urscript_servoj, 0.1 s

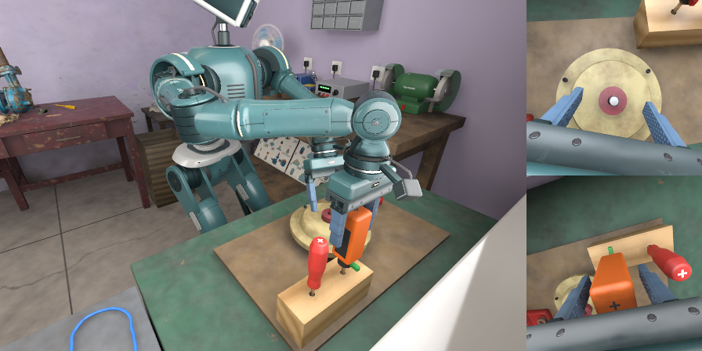R joints 91 33 -82 52 -95 97 38, 608 -304 952, 0 0 -100, -33 -94 0, 70. L joints 65 -2 -70 82 -136 84 37, 503 -130 871, 37 -26 -89, -59 -81 -1, 90. Torso joints 340. Base. Camera 709 -710 1272, -52 71 -48, 80 59 1
servoj([1.5919, 0.5792, -1.4349, 0.9155, -1.6494, 1.6991, 0.6686]) # right
rq_move(93) # right
servoj([1.1286, -0.0272, -1.2165, 1.4253, -2.3689, 1.4658, 0.6461]) # left
rq_move(47) # left
set_torso([0.340])
set_base([0.000, 0.000, 0.0000])

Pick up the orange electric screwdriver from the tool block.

servoj([1.5605, 0.5775, -1.4394, 0.9077, -1.6544, 1.6696, 0.6616]) # right
rq_move(186) # right
servoj([1.1542, 0.0209, -1.1839, 1.5698, -2.3337, 1.5687, 0.6983]) # left
